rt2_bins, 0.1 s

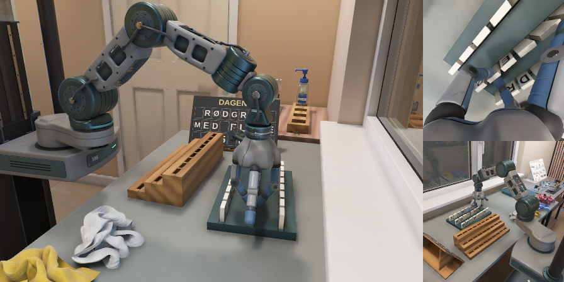R 665 -113 60, 0 -1 -100, 100 3 0, 6, tips 0 -12 158, 129 0 133, 0 13 158, -129 0 133. Base. Camera 718 -806 449, -21 92 -33, 97 23 1

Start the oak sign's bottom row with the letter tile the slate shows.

0 128 128 132 128 128 128 255 128 128 128 128 128 128 128 128 128 128 128 128 128 128 128
